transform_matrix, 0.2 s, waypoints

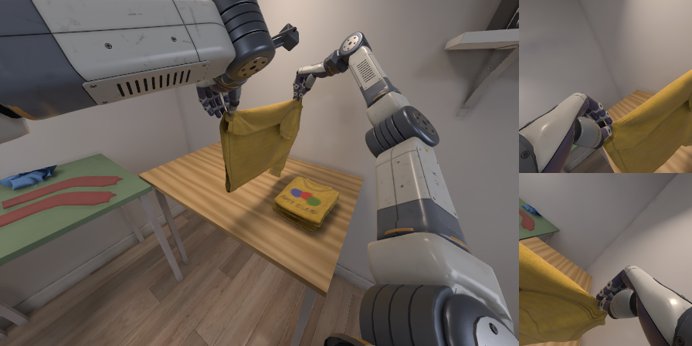R 635 -602 365, 40 4 -91, 88 25 40, 0, tips 14 40 125, 24 50 126, 3 51 126, -13 47 122, -28 49 109. L 531 -252 368, 40 -26 -88, -91 -5 -40, 0, tips 17 -44 122, 22 -58 125, 4 -55 124, -12 -52 121, -28 -54 109. Base. Head -36 32. Camera 123 -52 463, 69 -50 -52, -58 -81 0
right matrix: -0.245 0.882 0.403 0.635 0.967 0.250 0.043 -0.602 -0.063 0.400 -0.914 0.365; gripper: 0.000; thumb: 0.014 0.040 0.125; index: 0.024 0.050 0.126; middle: 0.003 0.051 0.126; ring: -0.013 0.047 0.122; little: -0.028 0.049 0.109
left matrix: -0.064 -0.913 0.402 0.531 -0.965 -0.046 -0.257 -0.252 0.253 -0.405 -0.879 0.368; gripper: 0.000; thumb: 0.017 -0.044 0.122; index: 0.022 -0.058 0.125; middle: 0.004 -0.055 0.124; ring: -0.012 -0.052 0.121; little: -0.028 -0.054 0.109
base: 0.000 0.000 0.000
head: -0.621 0.550

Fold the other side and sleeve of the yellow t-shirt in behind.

right matrix: -0.245 0.882 0.403 0.635 0.967 0.250 0.042 -0.602 -0.063 0.400 -0.914 0.365; thumb: 0.017 0.063 0.116; index: 0.019 0.037 0.121; middle: 0.004 0.044 0.122; ring: -0.013 0.048 0.122
left matrix: -0.064 -0.913 0.403 0.531 -0.965 -0.046 -0.257 -0.251 0.253 -0.405 -0.879 0.368; thumb: 0.017 -0.054 0.117; index: 0.021 -0.047 0.121; middle: 0.005 -0.052 0.123
head: -0.618 0.551
